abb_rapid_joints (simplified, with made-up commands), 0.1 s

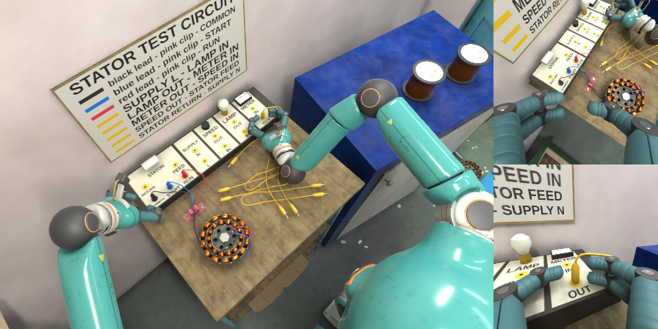R joints 123 48 -127 104 15 -96 -132, 677 -252 58, 89 -45 -5, -45 -89 3, 30, tips 0 -25 129, 12 22 130, -12 22 131. L joints 114 71 -60 73 -68 84 -125, 637 214 216, 23 -46 -86, -92 -39 -4, 29, tips 0 24 130, 12 -23 131, -12 -22 131. Torso joints 389. Base. Camera 253 241 942, 34 -32 -88, -73 -68 -3
T_ROB_R: MoveAbsJ [122.6,48.0,-127.2,103.8,14.7,-95.6,-131.9], v10, fine, tool0;
T_ROB_R: g_MoveTo 29.8;
T_ROB_R: Set_thumb [0.0,-24.7,129.4];
T_ROB_R: Set_index [11.5,21.7,130.1];
T_ROB_R: Set_middle [-11.5,22.5,130.7];
T_ROB_L: MoveAbsJ [114.0,70.5,-60.1,72.7,-68.5,83.9,-125.2], v10, fine, tool0;
T_ROB_L: g_MoveTo 29.2;
T_ROB_L: Set_thumb [0.0,23.7,129.7];
T_ROB_L: Set_index [11.5,-22.9,131.1];
T_ROB_L: Set_middle [-11.5,-22.3,130.6];
Set_torso [389.1];
Set_base [0.0,0.0,0.0];

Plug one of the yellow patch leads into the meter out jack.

T_ROB_R: MoveAbsJ [124.4,48.8,-126.6,107.6,15.7,-98.0,-132.4], v200, fine, tool0;
T_ROB_R: g_MoveTo 30.3;
T_ROB_R: Set_thumb [0.0,-23.7,129.4];
T_ROB_R: Set_index [11.5,24.7,131.1];
T_ROB_R: Set_middle [-11.5,22.5,131.2];
T_ROB_L: MoveAbsJ [114.0,70.6,-60.1,72.8,-68.5,83.8,-125.2], v10, fine, tool0;
T_ROB_L: g_MoveTo 29.4;
T_ROB_L: Set_thumb [0.0,23.2,129.7];
T_ROB_L: Set_index [11.5,-23.0,131.0];
T_ROB_L: Set_middle [-11.5,-22.2,130.5];
Set_base [-0.1,0.0,0.0];
